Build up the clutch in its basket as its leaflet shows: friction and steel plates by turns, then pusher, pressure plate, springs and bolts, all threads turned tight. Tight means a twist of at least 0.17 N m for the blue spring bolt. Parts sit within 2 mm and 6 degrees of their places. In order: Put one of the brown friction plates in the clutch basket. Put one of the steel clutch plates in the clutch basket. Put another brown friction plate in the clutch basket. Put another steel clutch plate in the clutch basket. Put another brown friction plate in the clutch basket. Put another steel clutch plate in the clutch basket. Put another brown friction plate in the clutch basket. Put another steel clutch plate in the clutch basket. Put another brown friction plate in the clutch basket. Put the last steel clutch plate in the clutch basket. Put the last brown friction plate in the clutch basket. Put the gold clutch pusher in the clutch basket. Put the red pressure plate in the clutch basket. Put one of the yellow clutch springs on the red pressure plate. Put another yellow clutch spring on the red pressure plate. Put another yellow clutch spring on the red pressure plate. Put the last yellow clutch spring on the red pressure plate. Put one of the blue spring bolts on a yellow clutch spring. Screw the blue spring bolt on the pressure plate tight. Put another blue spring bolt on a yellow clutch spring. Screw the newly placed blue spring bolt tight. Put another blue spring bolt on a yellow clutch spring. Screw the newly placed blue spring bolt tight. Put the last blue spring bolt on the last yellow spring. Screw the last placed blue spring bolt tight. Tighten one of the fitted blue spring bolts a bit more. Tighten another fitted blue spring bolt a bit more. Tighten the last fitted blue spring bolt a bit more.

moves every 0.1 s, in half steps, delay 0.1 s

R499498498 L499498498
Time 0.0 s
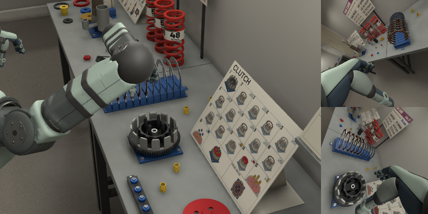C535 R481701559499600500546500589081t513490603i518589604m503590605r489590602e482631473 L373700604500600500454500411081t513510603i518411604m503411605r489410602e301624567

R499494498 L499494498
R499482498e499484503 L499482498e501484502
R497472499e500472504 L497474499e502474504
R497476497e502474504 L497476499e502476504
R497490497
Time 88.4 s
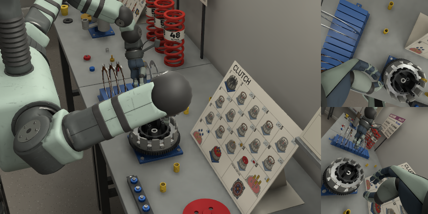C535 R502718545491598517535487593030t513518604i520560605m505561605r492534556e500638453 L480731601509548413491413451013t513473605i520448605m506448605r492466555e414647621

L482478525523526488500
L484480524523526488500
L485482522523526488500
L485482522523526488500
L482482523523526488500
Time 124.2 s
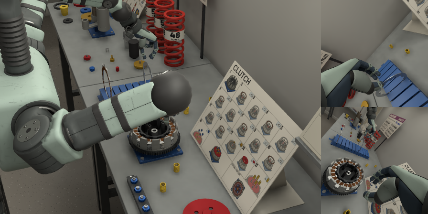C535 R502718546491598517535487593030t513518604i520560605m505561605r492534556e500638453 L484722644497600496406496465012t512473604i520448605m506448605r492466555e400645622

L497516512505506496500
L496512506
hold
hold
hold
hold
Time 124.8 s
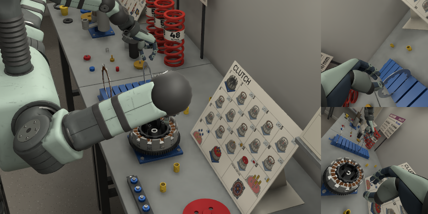C535 R502718545491598517535487593030t513518604i520560605m505561605r492534556e500638453 L483724647500600500405500469012t512473604i520448605m506448605r492466555e397648623

L500510496
L502524495
L500528496
L499526498t500499500i500502500m499502500
L499516498t500495500i500505500m499506500
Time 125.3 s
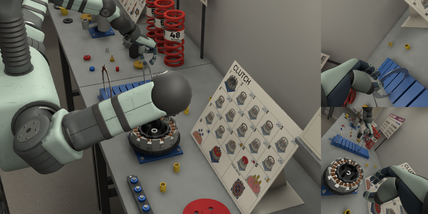C535 R502718546491598517535487593030t513518604i520560605m505561605r492534556e500638453 L484730646500600500405500469012t512473604i520448605m506448605r492466555e399649624

Li500506500
L498498496t500495500i500506500m500506500
Lt500496500i500506500m500506500
Lt500496500
Lt501495498i499504498m500503498
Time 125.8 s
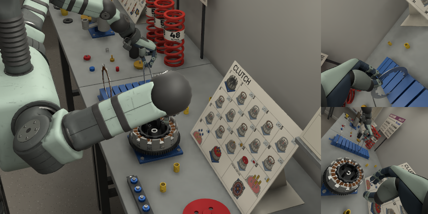C535 R502718545491598517534487593030t513518604i520560605m505561605r492534556e500638453 L484731646500600500405500469000t512468605i520456606m505456606r492466555e400650624

Lt502481491i497509495m499508494r500500498
Lt504469482i496514492m499514490
Lt505467480i495516492m499515490r500500497
Lt505469481
Li496517491r500500498
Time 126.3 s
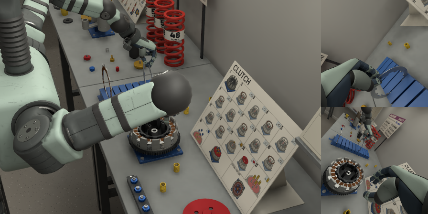C535 R502718546491598517535487593030t513518604i520560605m505561605r492534556e500638453 L484732646500600500405500469000t512465603i520457605m505457605r492466553e400650624

Li495516491r500500498
L497494497r500500498
L497478497
L499462498r500500498e495492498
L498450496e494488496
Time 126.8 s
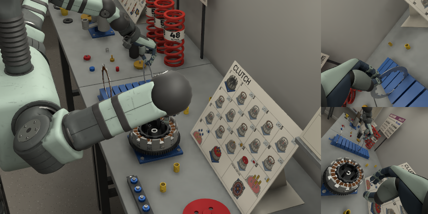C535 R502718546491598517535487593030t513518604i520560605m505561605r492534556e500638453 L484729646500600500405500469000t513465603i519457605m505457605r492466550e399650624

L499442492e493482494
L505440476r500499498
L513444455
L519444433
L523442418
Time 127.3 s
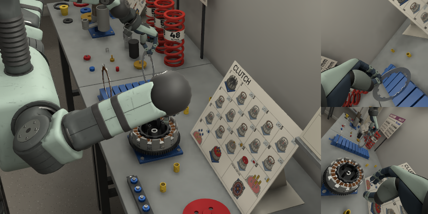C535 R502718546491598517535487593030t513518604i520560605m505561605r492534556e500638453 L486714640500600500405500469000t513465603i519457605m505457605r492465547e397644622

L522442410t504470482m499516490r500499500
L517446412498498501500
L506460432493492503500
L496476456488486507500
L488486468482480510500
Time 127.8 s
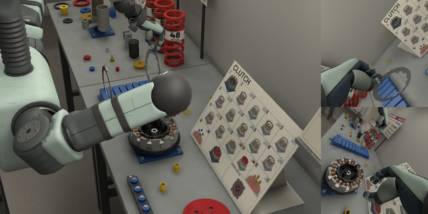C535 R502718545491598517535487593030t513518604i520560605m505561605r492534556e500638453 L490701619498600497406497465000t513464603i519456605m505457605r492464547e401633617

L483490470476478510500
L478494470474476511500
L475498472475474513500
L476504469476474515500
L478508468475474513500
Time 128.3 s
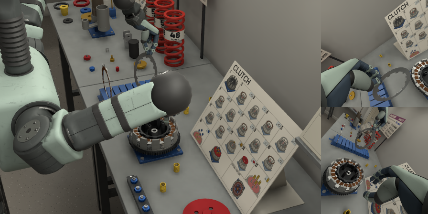C535 R502718546491598517535487593030t513518604i520560605m505561605r492534556e500638453 L485700610491596473418477447000t513464603i519456605m505457605r492464547e403629614

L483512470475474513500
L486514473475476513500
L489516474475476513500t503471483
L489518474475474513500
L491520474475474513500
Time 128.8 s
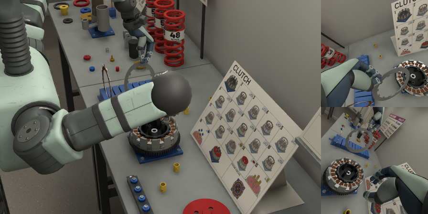C535 R502718546491598517535487593030t513518604i520560605m505561605r492534556e500638453 L481705602489584446439452437000t512464603i519456605m505457605r492464547e405631615

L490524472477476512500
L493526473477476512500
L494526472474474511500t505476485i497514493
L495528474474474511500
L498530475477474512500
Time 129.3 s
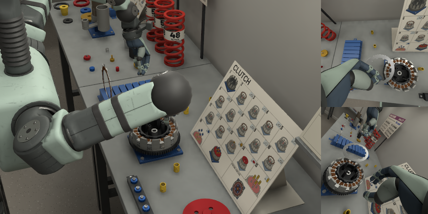C535 R502718545491598517535487593030t513518604i520560605m505561605r492534556e500638453 L479712594496567426462431439000t512458601i519461604m504460603r492464547e407637618

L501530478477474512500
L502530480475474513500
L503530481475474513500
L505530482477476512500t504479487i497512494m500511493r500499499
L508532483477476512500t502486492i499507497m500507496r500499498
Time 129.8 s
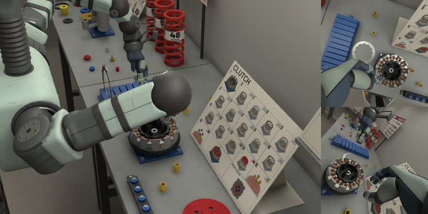C535 R502718546491598517535487593030t513518604i520560605m505561605r492534556e500638453 L481720588509548413486414451000t512458601i519461604m504460603r492464547e410644621

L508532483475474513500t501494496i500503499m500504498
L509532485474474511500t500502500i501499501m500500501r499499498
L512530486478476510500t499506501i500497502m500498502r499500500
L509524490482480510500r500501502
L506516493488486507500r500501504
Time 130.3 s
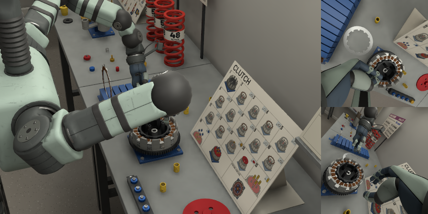C535 R502718546491598517535487593030t513518604i520560605m505561605r492534556e500638453 L484727585524532408504405468000t512462601i521459605m504459605r491463545e412651623

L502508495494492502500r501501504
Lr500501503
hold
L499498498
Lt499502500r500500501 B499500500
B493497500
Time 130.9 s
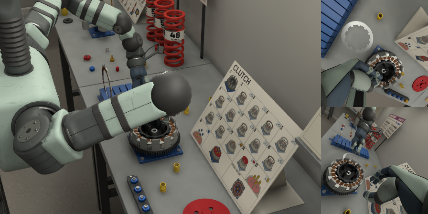C535 R502718545491598517535487593030t513518604i520560605m505561605r492534556e500638453 L485729585528528408507404473000t512463601i521460605m504459605r491465550e413654623

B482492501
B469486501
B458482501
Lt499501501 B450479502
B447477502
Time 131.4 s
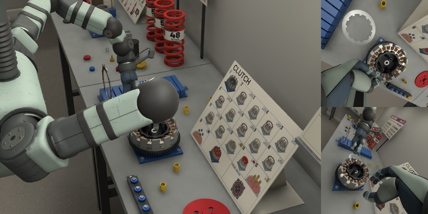C535 R492719537491598517534487593030t513518604i520560605m505561605r492534556e490637443 L475729576528528408507404473000t512463601i521460605m504459605r491465551e402653614

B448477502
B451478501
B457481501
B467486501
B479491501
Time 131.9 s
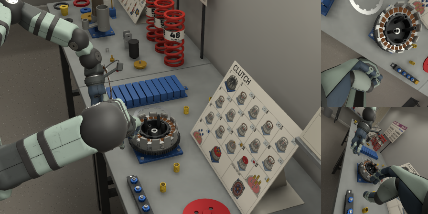C535 R469718516491598517534487593030t513518604i520560605m505561605r492534556e468638424 L452729555529528408507404473000t512463602i521459605m504458605r491465551e380654593

hold
hold
hold
hold
hold
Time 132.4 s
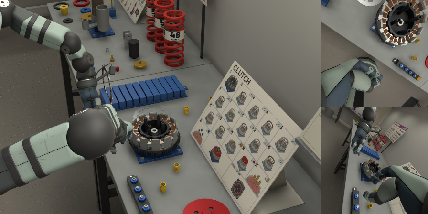C535 R466719513491598517534487593030t513518604i520560605m505561605r492534556e464638420 L449729552529528408508404473000t512463602i521459605m504458605r491465551e375654589

hold
hold
hold
hold
hold
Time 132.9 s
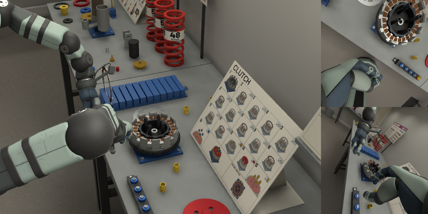C535 R465718513491598517534487593030t513518604i520560605m505561605r492534556e464638420 L448729552529528408507404473000t512463602i521459605m504458605r491465551e375654590

R515492494502498499500 L502500506506506498500t499502500
R535484489502496499500 L509502516513512494500t499508501i502494502m500493501r500501501
R556476484503494501500 L516506526519518489500t499519502i502482502m500482502r500501503
R575468481505492502500 L519508533523524488500t499525502i501475501m500473502r500501504
R587464480505490502500 L520508535526526489500t500520501i499479500m501480500
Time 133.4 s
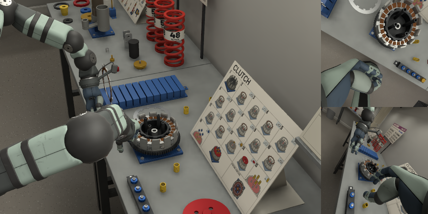C535 R472716511490598518531486594030t513518604i520560605m505561605r492534556e464638417 L450730556522535409500407464005t511470603i522454607m504451606r491466552e379651588

R593462477504490500500 L521508534526526489500i498487498r500500502
R588464477504490500500 L520508535525526487500t501504500m501497498
R579466481504490500500 L518508536525526487500i499498499m500500499
R561474485504492500500 L520508535525524487500
R541482489 L520510535525524487500
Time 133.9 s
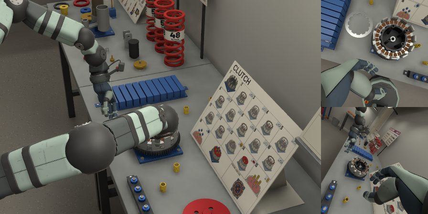C535 R499705506487597522521481596030t513518604i520560605m505561605r492534556e465641414 L456734568504556418476420444045t511490604i520432605m505432606r491466555e389647583

R519490494502498499500 L519510533525526487500t501500501
L519508533525526487500m501500500
L517508534526524489500
L517508534528524488500t501499500
L519510533527526486500
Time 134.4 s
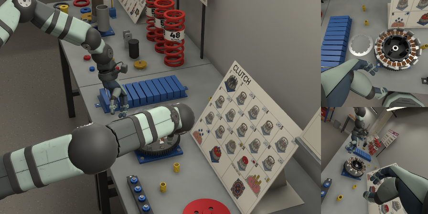C535 R503703505487597523519480596030t513518604i520560605m505561605r492534556e466641414 L461738578493575434453439436045t512490605i520432605m506432606r491466555e395645580

L519510533525526487500
L517510534525524487500
L517510534525524487500
L519508533525526487500
L517510534526526489500
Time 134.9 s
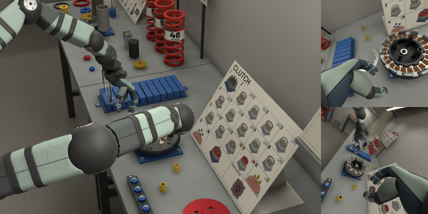C535 R503703505487597522519480596030t513518604i520560605m505561605r492534556e466641414 L466742589490589456431462438044t513489604i520432605m506432606r491466555e399647578

L516510532525526487500
L516510532525526487500
L515510530525524487500
L511510526525524487500
L510510524525526487500
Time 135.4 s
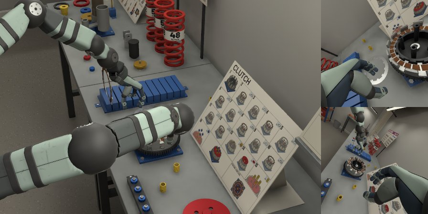C535 R503703505487597523519480596030t513518604i520560605m505561605r492534556e466641414 L471745599492597479416482449044t513489604i520432605m506432606r491466555e400649578

L509512520525524487500
L508512518519518489500
L508514518513514494500
L507522517507508497500
L507526512
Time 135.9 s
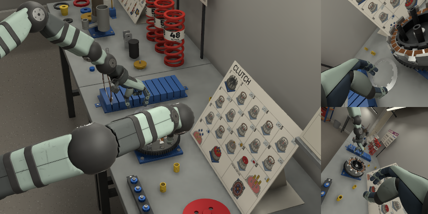C535 R503703505487597523519480596030t513518604i520560605m505561605r492534556e466641414 L474749606499600499406499466044t513489604i520432605m506432606r491466555e401653579

L503518507
hold
R498498496
hold
hold
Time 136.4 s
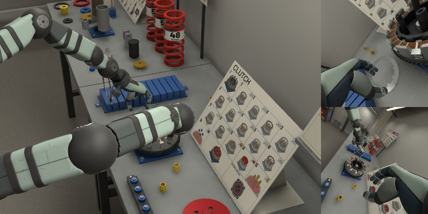C535 R503703505487597522519480596030t513518604i520560605m505561605r492534556e466641414 L475753608500600500406500467044t513489604i520432605m506432606r491466555e403658579

L499498498
L497506499
L495518498
L492532497
L489540496
